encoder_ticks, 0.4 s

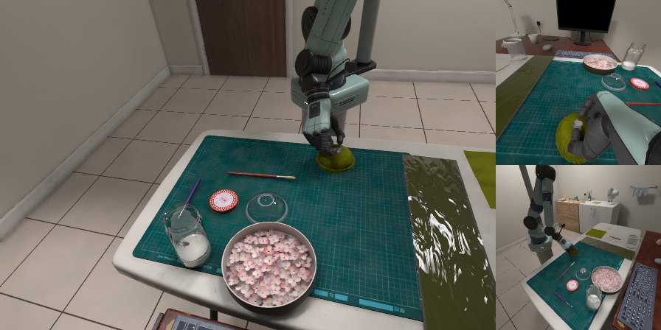R joints -81 32 -40 144 -38 -47 77, 229 323 45, -26 46 -85, 87 50 0, 14, tips 17 27 106, 17 68 108, 6 43 74, -10 40 66, -22 39 59. Camera 690 776 562, -30 -69 -66, -87 48 -10
1130,2411,1598,3683,1613,1508,2919,14,17,27,106,17,68,108,6,43,74,-10,40,66,-22,39,59

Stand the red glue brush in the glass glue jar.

1210,2352,1552,3626,1391,1556,2961,10,18,30,106,18,64,108,6,43,75,-10,40,67,-21,40,59
